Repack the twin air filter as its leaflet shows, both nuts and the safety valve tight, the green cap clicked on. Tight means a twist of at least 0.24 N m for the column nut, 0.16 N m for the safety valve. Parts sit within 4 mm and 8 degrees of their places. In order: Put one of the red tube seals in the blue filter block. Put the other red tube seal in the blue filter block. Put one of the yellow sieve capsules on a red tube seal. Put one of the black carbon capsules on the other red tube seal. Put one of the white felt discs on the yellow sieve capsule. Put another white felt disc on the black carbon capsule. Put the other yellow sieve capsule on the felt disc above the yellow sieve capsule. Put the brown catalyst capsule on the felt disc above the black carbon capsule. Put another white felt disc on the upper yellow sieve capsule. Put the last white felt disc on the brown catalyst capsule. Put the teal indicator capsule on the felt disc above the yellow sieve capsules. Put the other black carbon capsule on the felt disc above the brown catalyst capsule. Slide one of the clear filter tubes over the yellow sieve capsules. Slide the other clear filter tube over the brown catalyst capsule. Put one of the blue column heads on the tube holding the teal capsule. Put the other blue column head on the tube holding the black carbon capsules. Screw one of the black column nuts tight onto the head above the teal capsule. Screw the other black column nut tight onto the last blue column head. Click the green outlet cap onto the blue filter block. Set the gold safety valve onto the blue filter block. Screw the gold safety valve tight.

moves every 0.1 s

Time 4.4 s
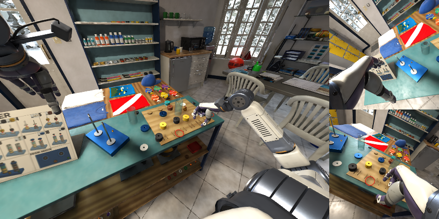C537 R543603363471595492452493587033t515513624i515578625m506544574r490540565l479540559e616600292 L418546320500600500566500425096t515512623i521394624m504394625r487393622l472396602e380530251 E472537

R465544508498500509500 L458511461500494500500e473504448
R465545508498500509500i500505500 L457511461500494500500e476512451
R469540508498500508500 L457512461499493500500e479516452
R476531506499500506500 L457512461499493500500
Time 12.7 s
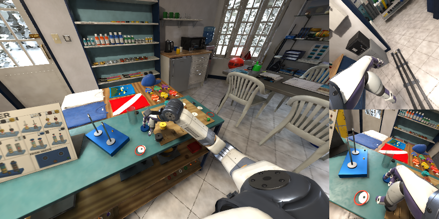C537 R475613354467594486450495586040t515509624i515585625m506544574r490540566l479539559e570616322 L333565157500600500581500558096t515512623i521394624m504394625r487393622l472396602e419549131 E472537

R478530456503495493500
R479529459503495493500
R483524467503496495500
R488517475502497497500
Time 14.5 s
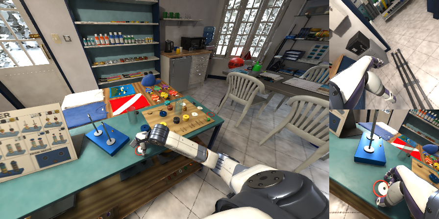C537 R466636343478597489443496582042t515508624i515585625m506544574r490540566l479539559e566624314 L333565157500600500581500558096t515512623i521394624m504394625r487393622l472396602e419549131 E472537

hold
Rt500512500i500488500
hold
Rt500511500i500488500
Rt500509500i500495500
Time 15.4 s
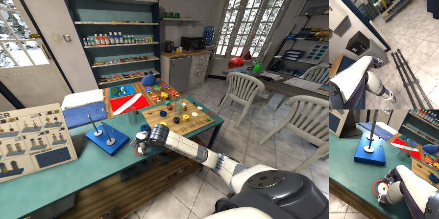C537 R466636343478597489443496582025t515518624i515572625m506544574r490540566l479539559e566624314 L333565157500600500581500558096t515512623i521394624m504394625r487393622l472396602e419549131 E472537

Rt501514498i502485497
Rm500500497r500500497l501501497
R499495500t501510499i501490498m500500497r500500497l501500497
R498485500t501511498i501488497m500500497r500500497l500500498
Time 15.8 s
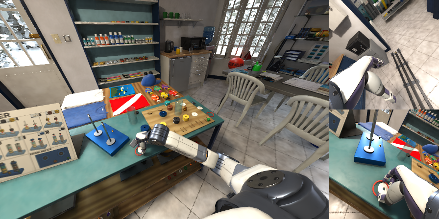C537 R466635343478597489443496582025t515518625i516572626m506544570r490540562l479539555e566624314 L333565157500600500581500558096t515512623i521394624m504394625r487393622l472396602e419549131 E472537

R494472501t501510498i501490498m500500497r500500497l500500498
R490462503499500501500t500506499i500494499m500500497r500501497l500501498
R484455504497500502500m500500497
R480452505497500502500m500501498r500501499l500501499
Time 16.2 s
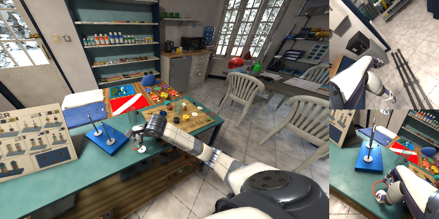C537 R462621344476596487444497583025t515518624i515572625m506544566r490540558l479540553e557621321 L333565157500600500581500558096t515512623i521394624m504394625r487393622l472396602e419549131 E472537

R477452506497500502500r499502500l500501500
R476453506497500502500
R475453506498500502500
R474453506498500502500
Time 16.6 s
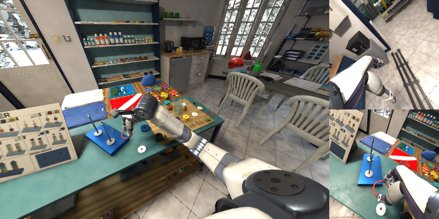C537 R454604346474595484444498583025t515518624i515572625m506545565r490542558l479541553e541612329 L333565157500600500581500558096t515512623i521394624m504394625r487393622l472396602e419549131 E472537

R471457507497500503500
R466464508496500504500e466472512
R460477509497500504500e476468514
R455493510498500502500t501507499i501493499e484468514
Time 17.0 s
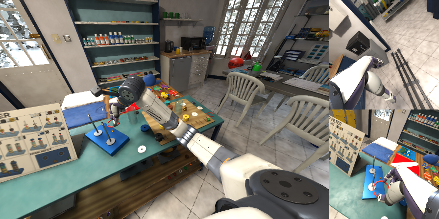C537 R439586349469593479444500583025t515518624i515572625m506545565r490542558l479541553e527600335 L333565157500600500581500558096t515512623i521394624m504394625r487393622l472396602e419549131 E472537

R458504510t501509499i501491498m500500499r500500499l500500499e486474509
R468506508t501510499i501490498r500501498l500501499e490481506
R481504505t501512498i502488497m500500499e495487504
R492502503t501513498i502487497m500500499e499494502
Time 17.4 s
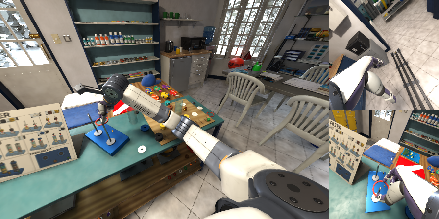C537 R425588352469593478443501582025t515518625i515572625m506545564r490543557l478542552e523590338 L333565157500600500581500558096t515512623i521394624m504394625r487393622l472396602e419549131 E472537

Rt501512498i501489498l500500499
Rt500507499i500493499
Ri500494499l501500500
R500503500m500500501r500500501
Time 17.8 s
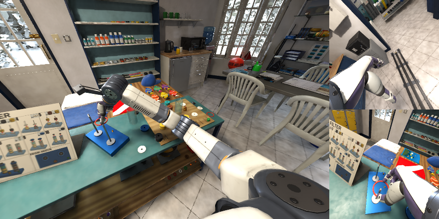C537 R424588352469593479444500583025t515518625i515572626m506545563r490543556l478542551e523590338 L333565157500600500581500558096t515512623i521394624m504394625r487393622l472396602e419550131 E472537

R500513500500500501500l501499501
R500525500r500499501l500499501
R501537501
R500544501
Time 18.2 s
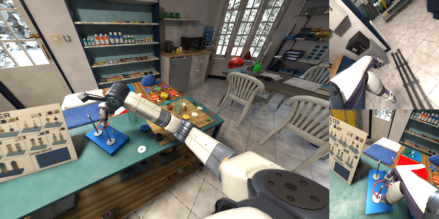C537 R424595352468592479444500583025t515518625i515572626m506545564r490542558l478541552e525596336 L333565157500600500581500558096t515512623i521394624m504394625r487393622l472396602e419550131 E472537

R500547500
R500547499
R500546500
R500544500
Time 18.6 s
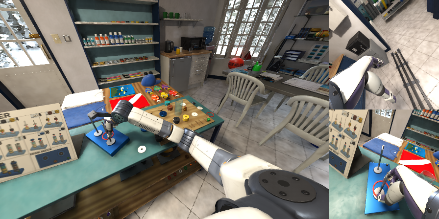C537 R424616352468592478443500582025t515518625i515572626m506545564r490542558l478541552e530606332 L333565157500600500581500558096t515512623i521394624m504394625r487393622l472396602e419550131 E472537

R500532500e508512494
R500521500
R500514500
R500512499
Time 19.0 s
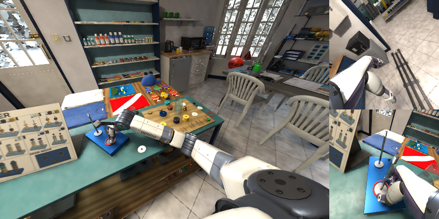C537 R424627352468592478444500583025t515518625i515572626m506545564r490542558l478541552e532609330 L333565157500600500581500558096t515512623i521394624m504394625r487393622l472396602e419549131 E472537

hold
R500502500
hold
hold
R500501500499500500500t501505499i501496499m500499502r500500501l500500501
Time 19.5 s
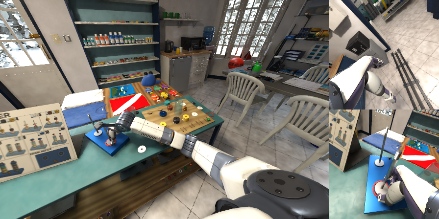C537 R424628352468592479444500583025t515518624i515572626m506545564r490542558l478541552e532610329 L333565157500600500581500558096t515512623i521394624m504394625r487393622l472396602e419549131 E472537

Rt500499500i500503500m500499505r500500503l501498502
Rt500492500i500511500m500499508r500499504l501499505
Rt500490500i500513500m500499507r500497504l500499503
R500500500t500491500i500510500m500500505r500498504l500500502
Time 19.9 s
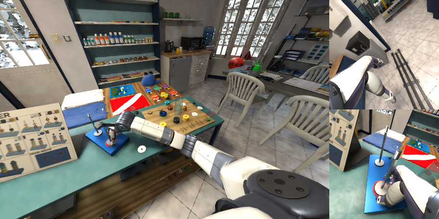C537 R424628352468592478444500583035t515512624i515582626m506543572r490540562l478539556e532610329 L333565157500600500581500558096t515512623i521394624m504394625r487393622l472396602e419549131 E472537

Rt500496500r500499503l500500502
hold
Rr500501502
R502496501l501500502
R506488503
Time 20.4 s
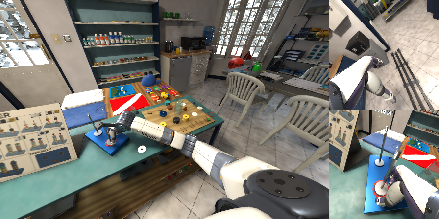C537 R425628352468592478444500583042t515508624i515586626m506543574r490540566l478539559e532610329 L333565157500600500581500558096t515512623i521394624m504394625r487393622l472396602e419549131 E472537

R518486508500502500500
R534491513500503500500
R546497518500504500500
R551500520500504500500
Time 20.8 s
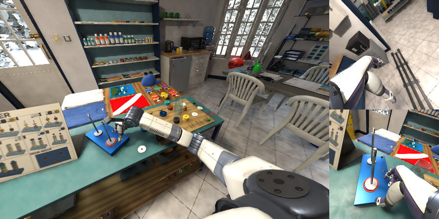C537 R437624357467592479447500585042t515508624i515586626m506544574r490540566l479539560e542610331 L333565157500600500581500558096t515512623i521394624m504394625r487393622l472396602e419549131 E472537

R553501521500505501500e549498500
R552501520500505501500
R553500520500505500500
R552501520499504500500
